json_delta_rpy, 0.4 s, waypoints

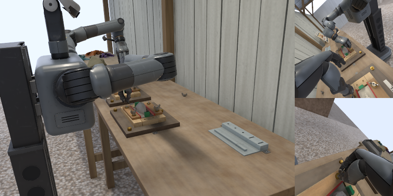R 344 256 107, -1 -1 -100, -51 86 0, 7, tips 16 33 124, 24 55 125, 6 57 125, -14 42 56. L 416 540 241, 1 0 -100, 0 100 0, 71, tips 16 -3 123, 27 -90 125, 6 -90 125, -13 -40 66. Base. Camera 22 -981 542, 32 89 -32, 93 -36 -6

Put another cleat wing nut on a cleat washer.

{"right": {"position": {"x": 0.9, "y": 1.7, "z": -11.8}, "rotation": {"roll": 0.5, "pitch": -0.5, "yaw": -0.5}, "grip": 0.00, "thumb": {"thumb_x": 2.8, "thumb_y": 15.8, "thumb_z": -5.0}, "index": {"index_x": -1.0, "index_y": -9.9, "index_z": -4.0}, "middle": {"middle_x": 0.0, "middle_y": -6.9, "middle_z": -3.0}, "ring": {"ring_x": 0.1, "ring_y": 0.0, "ring_z": -0.1}}, "left": {"position": {"x": 0.2, "y": -0.9, "z": 0.4}, "thumb": {"thumb_x": -0.1, "thumb_y": 0.0, "thumb_z": 0.0}, "index": {"index_x": 0.2, "index_y": 0.2, "index_z": 0.0}, "middle": {"middle_x": 0.0, "middle_y": 0.6, "middle_z": 0.4}, "ring": {"ring_x": -0.2, "ring_y": -0.4, "ring_z": -0.5}}}
